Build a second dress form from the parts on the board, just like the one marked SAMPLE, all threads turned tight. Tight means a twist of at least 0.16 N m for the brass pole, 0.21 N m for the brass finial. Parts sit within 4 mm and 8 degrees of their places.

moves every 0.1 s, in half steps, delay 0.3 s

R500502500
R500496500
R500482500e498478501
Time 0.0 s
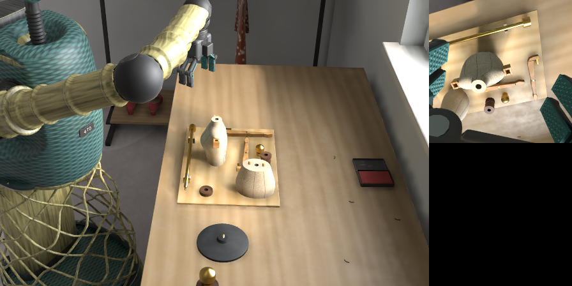C536 R489736662500600500555500583112e457673547

R498466501e498460501
R498458501e498452501
R500458500e498456501
R500464500e498458501
R500478500e500468500
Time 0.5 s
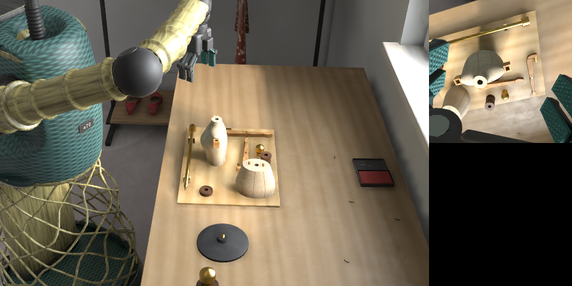C536 R489730662500600500555500583112e457668547

hold
hold
hold
hold
hold
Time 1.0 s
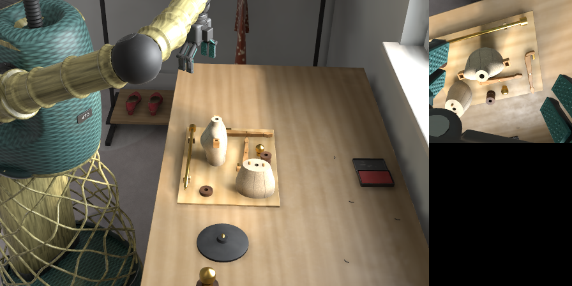C536 R489724662500600500555500583112e457660547

B499500498
B494500490
B487500479
B479501467
B472501456
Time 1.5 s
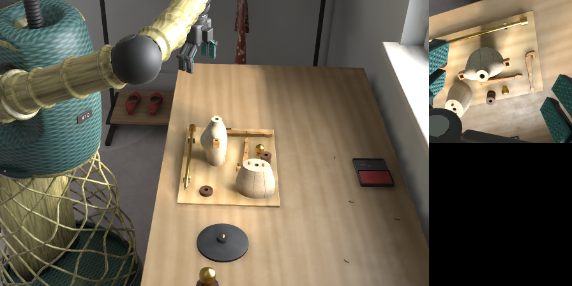C536 R489724662499600500556500583112e457660547

R498502499 B466502447
B461502438
B457503432
R498500501 B454503427
B452503426
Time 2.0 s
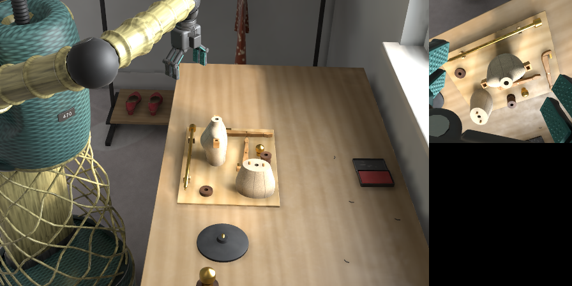C536 R479724650499600500568500573112e432660542

B451503424
B452504424
B454503426
B456503433
B460503438
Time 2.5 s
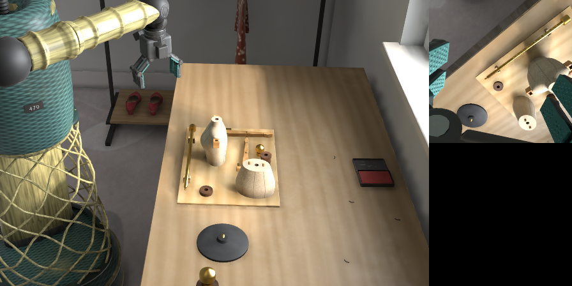C536 R456723635500600500586500551112e383660544

B465502446
B471502457
R504504501 B478501466
B485501478
B493501489
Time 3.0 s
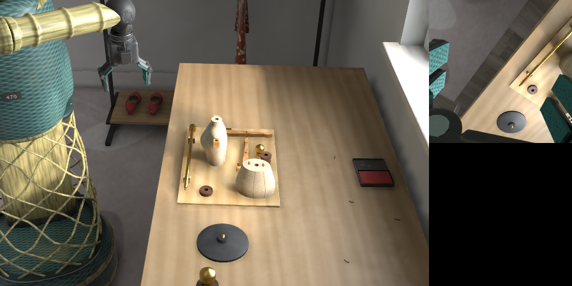C536 R434723627500600500596500529112e340660557

R502504499 B498501499
B500501508
B501501518
B501501527
R502502501 B500501535
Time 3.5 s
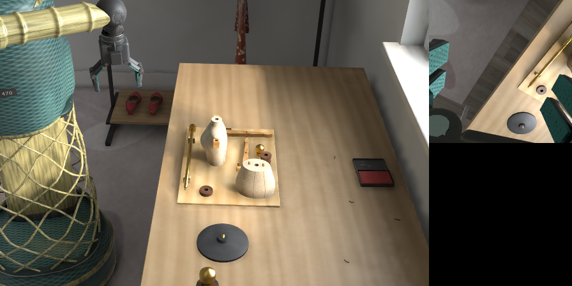C536 R430724627500600500597500524112e329660563

B500501543
B501501551
B500501558
B500501563
B500501570
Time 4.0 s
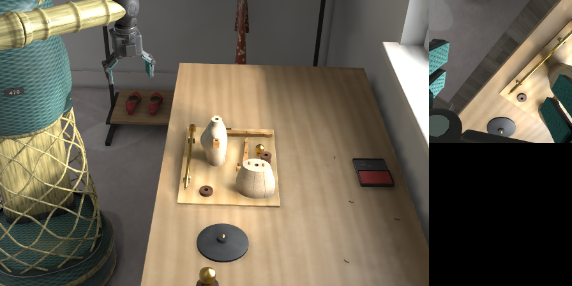C536 R439723642500600500593500537112e344660564

R501502502 B499501573
R501502502 B499501576
B500501580
B500501582
B499501581
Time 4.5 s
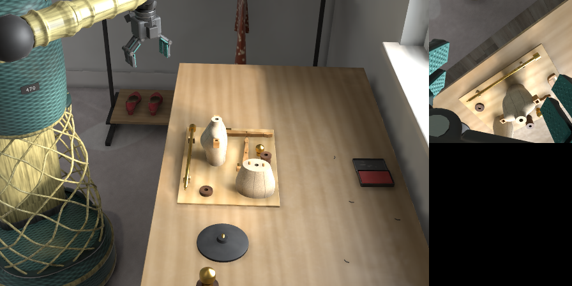C536 R450724672499600500581500559112e377660573

B499501581
B499501580
B499501577
B499501574
B499501570
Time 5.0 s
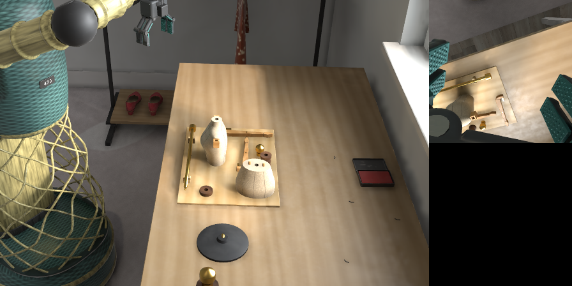C536 R451723712499600500559500581112e412660595

B499501565
B499501559
B499501552
B499501545
R499502498 B499501537
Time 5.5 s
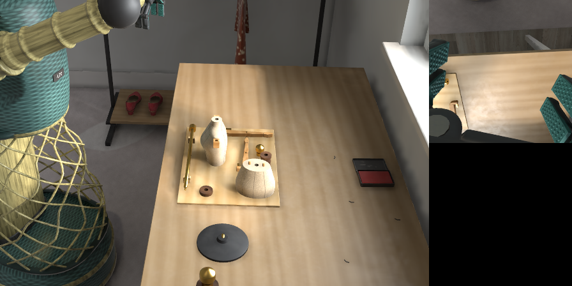C536 R444723745499600500535500594112e437660623

B499501528
B500501520
B500501511
R501502498
hold
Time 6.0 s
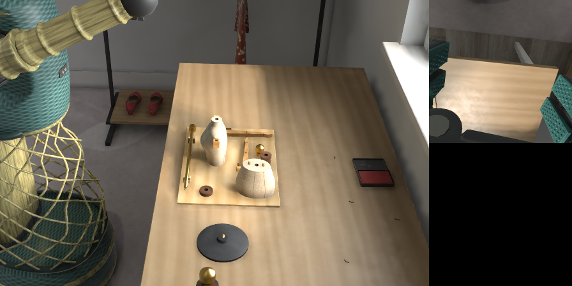C536 R436723761500600500521500598112e448660641

hold
hold
R507510481499522498460 B500500500
R514516461499544496460
R519520444500560494460
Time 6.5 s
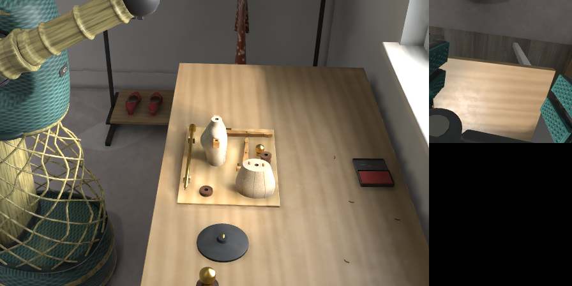C536 R435723762500600500520500598112e449660643

R522522439500568494460
R523524437498572494475
R523524437498572494500
R523526437499572496500
R523526435499572496500
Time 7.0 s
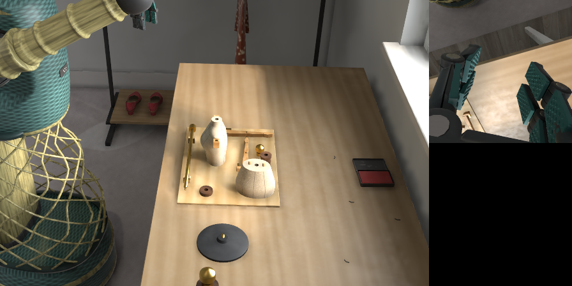C536 R439728749504600499564499577047e446654633

R521526436499572496500
R523524437497574497500
R523524437497572497500
R523524437499572496500
R521524436499572498500
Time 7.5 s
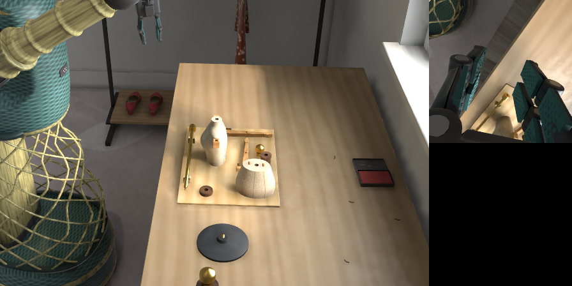C536 R446735732505600494598496518046e439646621

R521524436499574498500
R523526437502572499500
R521526438502572499500
R523524437502572499500
R521524438502572501500
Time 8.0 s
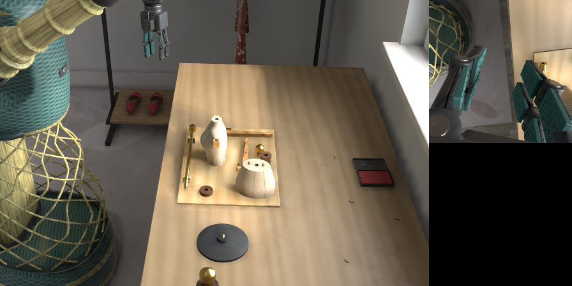C536 R452741714501600491587494451046e433640611

R521524438502572501500
R523526437504572501500
R523526437506572500500
R523524435506574500500
R523524437507572502500
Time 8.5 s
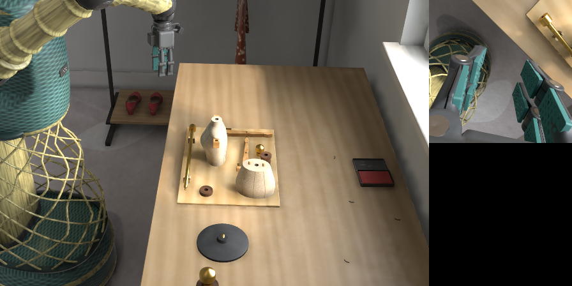C536 R458748697495600495535497406046e427637600

R521524438509572502500
R523526437508572500500
R523526437509572502500
R522524439511572501500
R523524437512572499500
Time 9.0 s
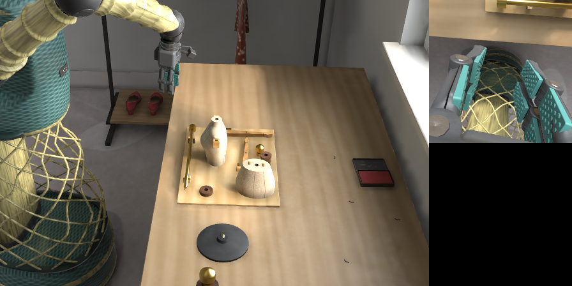C536 R464755679494600506467504406046e419636587

R523524437512570499500
R523524437512570499500
R524526439514570498500
R524524439514568498500
R520520446512560499500
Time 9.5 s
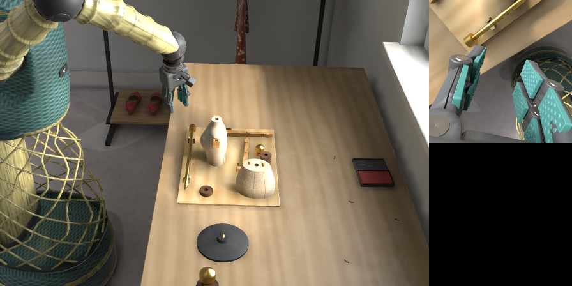C536 R470761662502598519415512449046e410635576

R517516458510548497500
R508510479504526499500
R502504493500508500500
hold
hold
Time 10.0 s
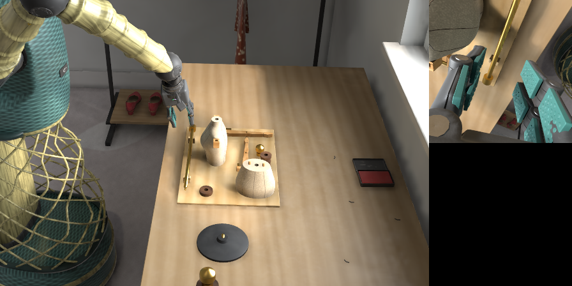C536 R476766648516595526401515502046e403630573

hold
hold
R499504502
hold
hold
R501502502
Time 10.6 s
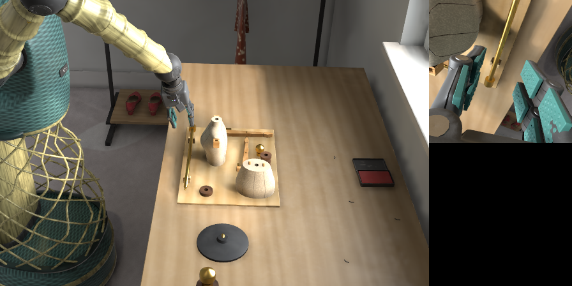C536 R476767647516595525401515504046e402630574

hold
hold
R503522510500502500480
R507542517
R510556520
R511560522
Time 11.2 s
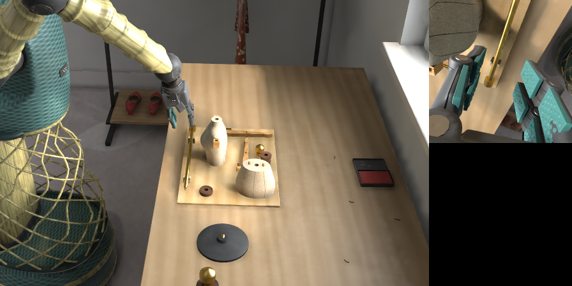C536 R476767648516595525401516504045e403630574

R508558521
R508556521
R509554518
R509552516
R508548512
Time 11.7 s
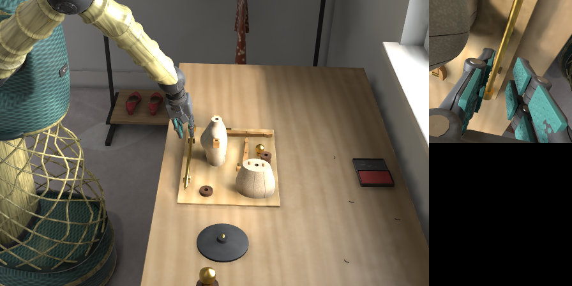C536 R478782653516596525401515504026e415633584

R508546512
R506542513
R505536509
R504522505
hold
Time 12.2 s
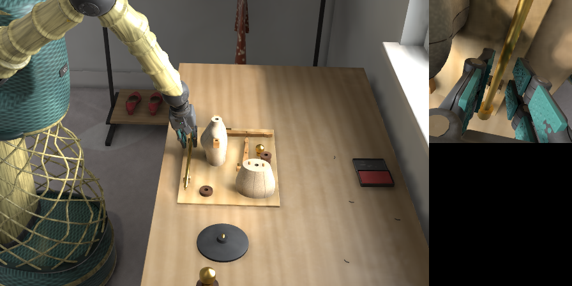C536 R481795657516595525401515504026e426639595

hold
hold
hold
R498502501499500498475
hold
R501502502500500500500
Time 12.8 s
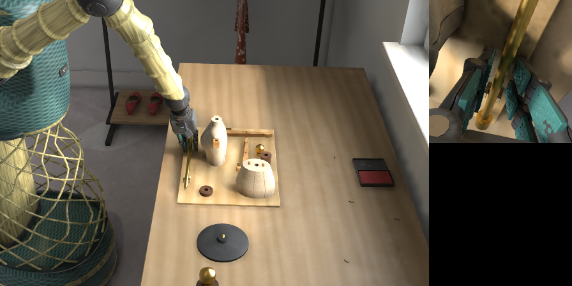C536 R481799658516595525401515504026e430641599

R500502500
hold
hold
hold
R498478501
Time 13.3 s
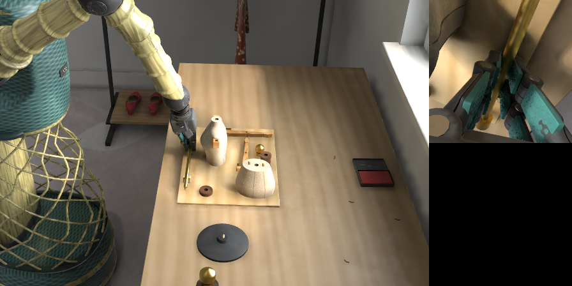C536 R481799658516595525401516504011e430641600

R496452495498498501500
R485436475490486501500
R471436450480474502500
R457454425468460499500
R449472404460448497500
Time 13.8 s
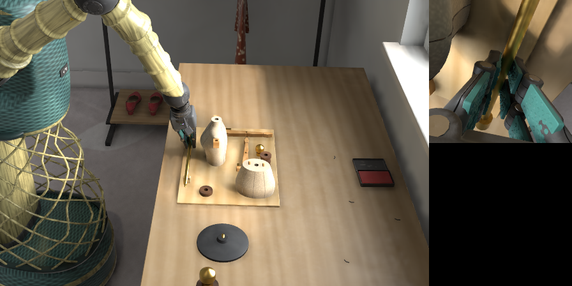C536 R481794658516596525401516504011e426639596

R458480398455444494500e452438529
R472480396455442490500e456436550
R488480401459442487500
R500480406464444483500
R509482416470450482500e471462537
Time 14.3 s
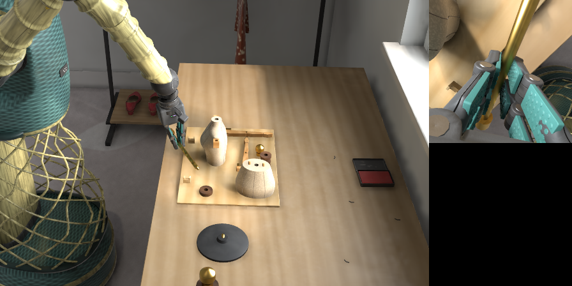C536 R471782637514599502409513461011e412626592

R512484426476456482500e464490463
R513486430478458481500e453512403
R516486427481454478500e440526374
R521482423482450474500e426534359
R524482424486450473500e414544356
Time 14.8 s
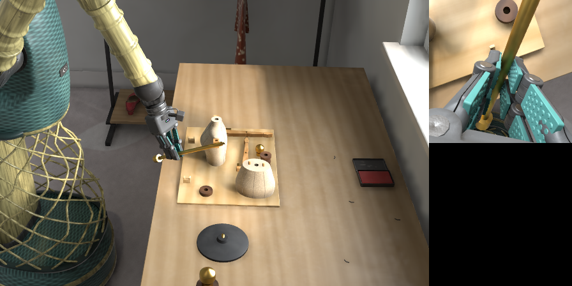C536 R471777613533593484442506419011e403616597

R525484428490452474500e404556357
R525484428493452475500e396564366
R526484432497454474500e392572373
R525484435499454475500e391582384
R523484435502454477500e392592394
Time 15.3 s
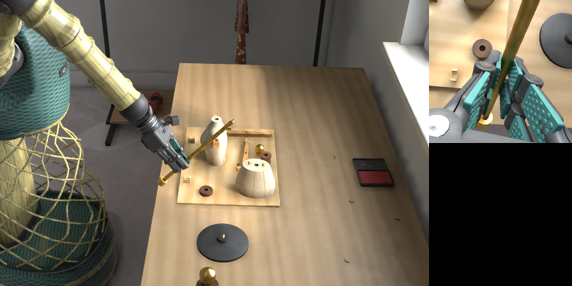C536 R477772593558581492485501401011e385628561

R525484436503454476500e397602403
R525486436505454476500
R526486432508452477500
R527484430512450478500
R528484425517448478500e474614453
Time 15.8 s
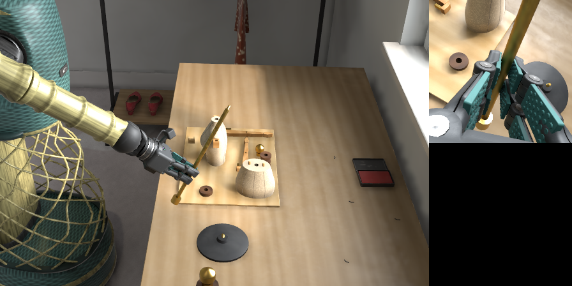C536 R484767576572566521528499404011e358651531

R526484424519448480500e516578477
R526482430520450482500e555540496
R526484438520452484500e589518512
R528496452519456486500e611510522
R530514466518462491500e623518529
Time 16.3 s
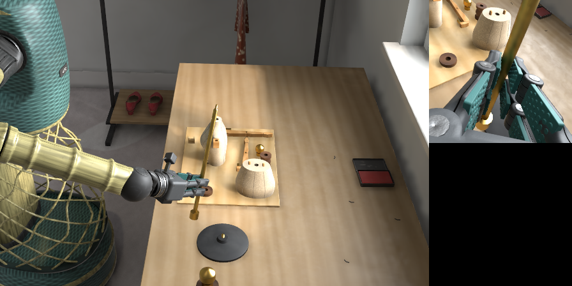C536 R491763556564547561569500428011e348680516

R527524484515470494500e606526528
R520536505509484495500e570526519
R510532514503494497500e536520508
R503518510
hold
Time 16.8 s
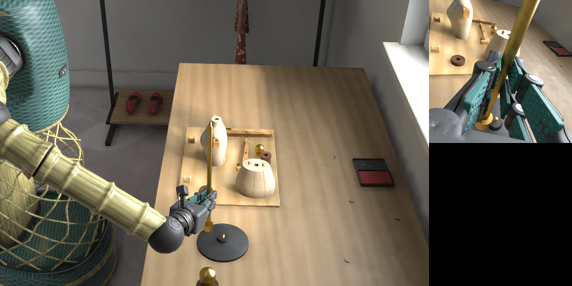C536 R498764543540527587591501458011e376686522

hold
hold
hold
hold
R499496504
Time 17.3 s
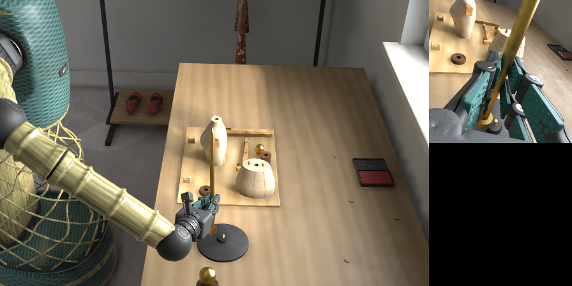C536 R499769545538526589592500461011e381689523

hold
hold
hold
hold
R504500501
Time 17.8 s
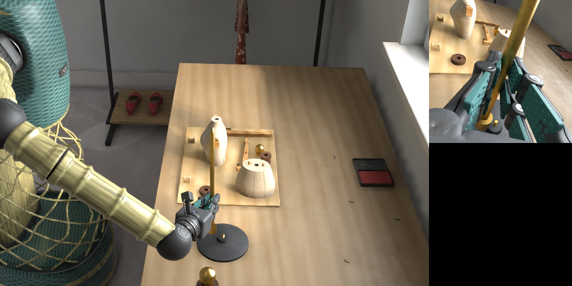C536 R499768545538526589592500461011e381688523

R509500502
R511502503
R511502503
R511500503
R511500503
R511502503
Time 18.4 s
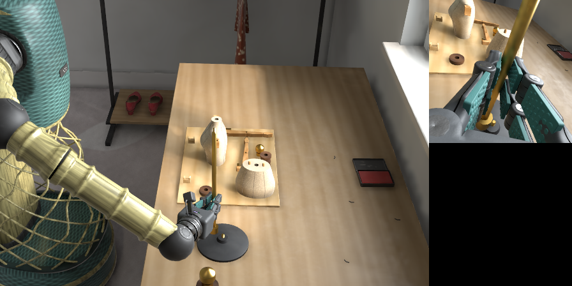C536 R501768545538526589592500461011e382689523

R509502504
R509502504
R511502503
R511502501
R509504502
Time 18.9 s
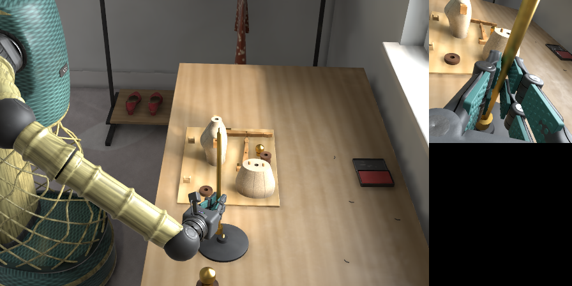C536 R504769545538526589592500461011e385690525

R505506503
R503510503
R502512501
R501512502
R501510502
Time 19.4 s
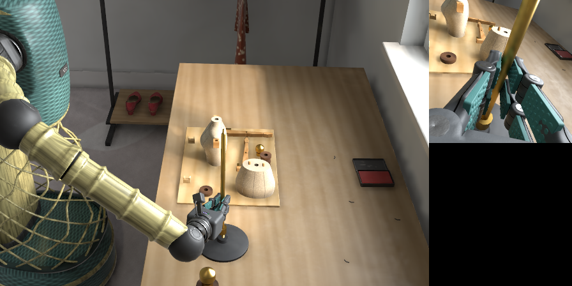C536 R507770545538526589592500461011e388691526

R501508502
R501508502498500501500
R501502502500500500500
R500502500500500500500
hold
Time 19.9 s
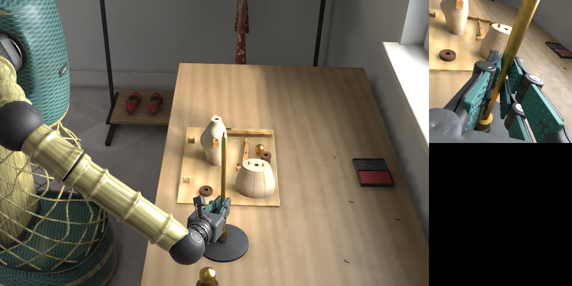C536 R507772545538525589592500461011e389692526

hold
hold
hold
R499502502498500501539
hold
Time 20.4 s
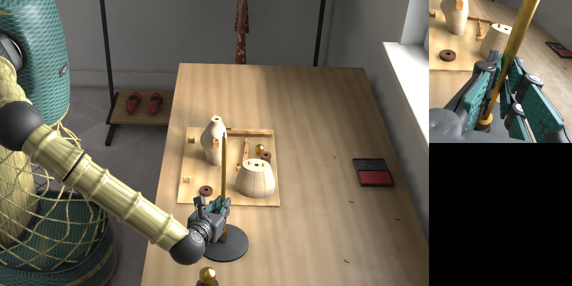C536 R507772545538525589592500461011e389692526

hold
hold
hold
hold
hold
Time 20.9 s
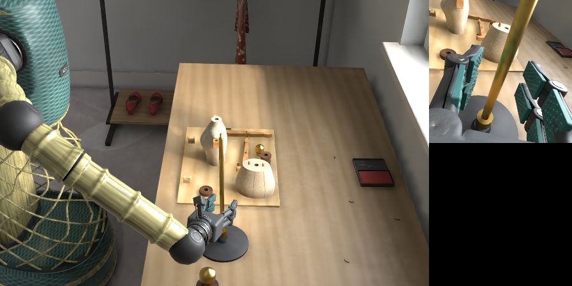C536 R507772546538526589592500461051e389692526

hold
R502500499
R500502500
hold
hold
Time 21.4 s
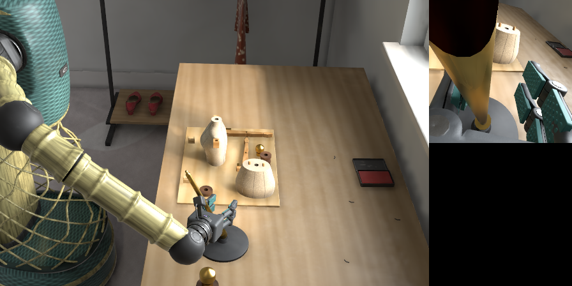C536 R507772545538526589592500461051e389692526

R501500502
hold
R499506496492500502500
R495510491483500507500
R495512489480500510500
R495514489478500509500
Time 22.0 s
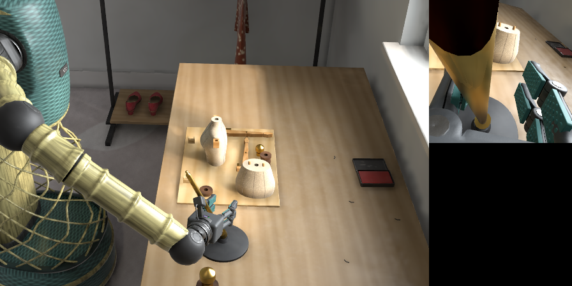C536 R507773545538527589592500461051e389692526

R494514487478500509500
R495512489481500507500
R496506495489500505500
hold
R501502502498500501500
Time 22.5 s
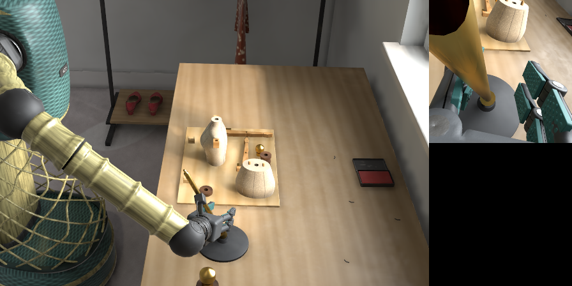C536 R505776541535545582592500461051e390685528

hold
R501500502
hold
R501500502498500501460
R501500502498500501460
R501500502500500500460
R502502499500502500462
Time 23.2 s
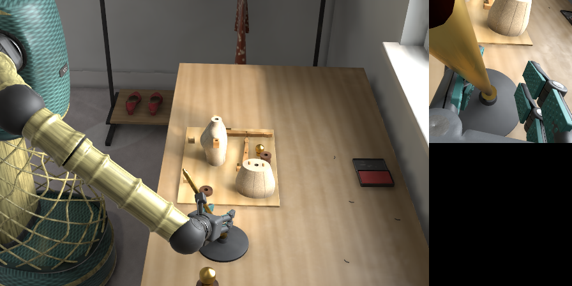C536 R505777541534548581592500461051e391683529

hold
R496504499498500501500
hold
hold
hold
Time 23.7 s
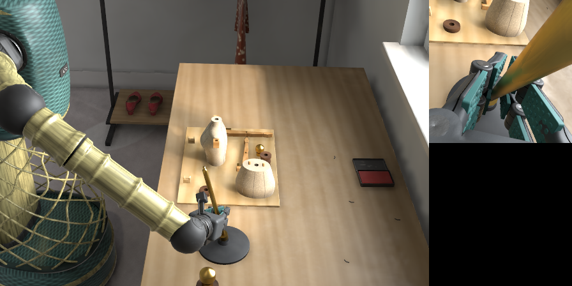C536 R506776541535548580592500460011e391683529

R499500504497500503500
R500500508491500505500
R503500512488498508500
R504500515484498509500
R506500519482500509500
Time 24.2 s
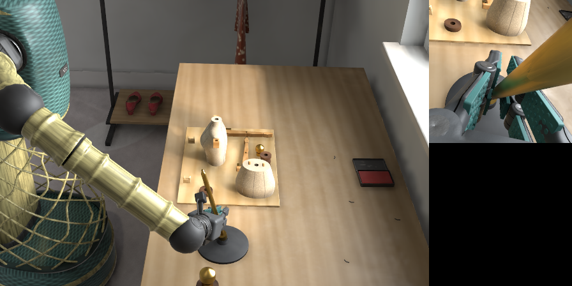C536 R505776541535549580592499460011e390682529

R506498519480500510500
R506500519480500510500
R506500519482500509500
R505500517484500509500
R504500515488498508500
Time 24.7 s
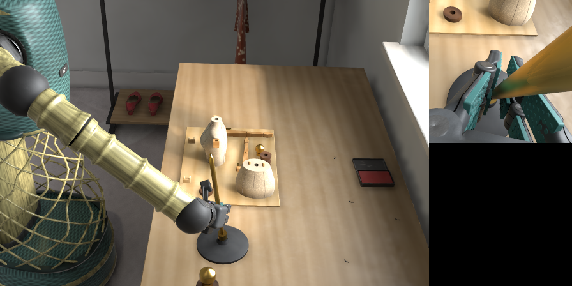C536 R507776545531564571592499460011e394672535

R502504508490500507500
R504498507492500502500
R502498506
hold
hold
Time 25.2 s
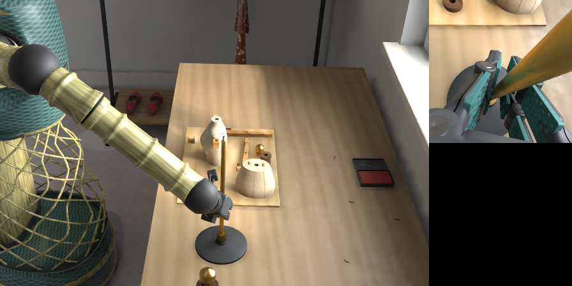C536 R508777548525575561592501461011e399664542

R502500506
R502504506
R502508506
R502514506
R501502502500500500500
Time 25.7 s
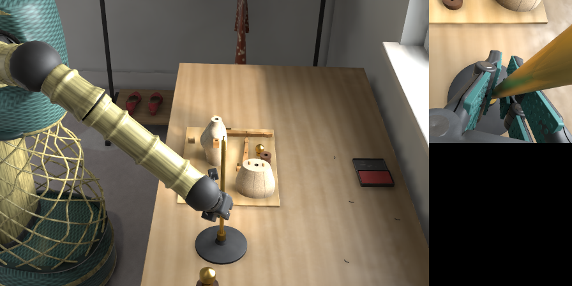C536 R508777548525576560592501461011e400663543

R501502504
hold
hold
hold
hold
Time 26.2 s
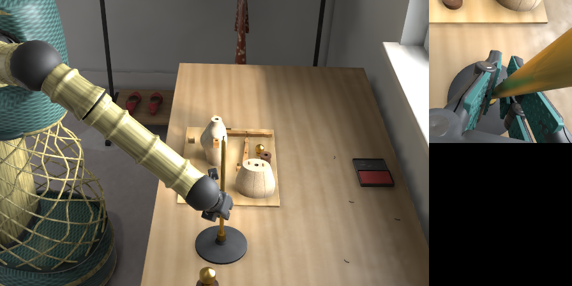C536 R508777548525577559592500461011e400663543

R501500504
R501500502
hold
hold
hold
R499504502
R499508502
R499512502
R499516502
R500502500
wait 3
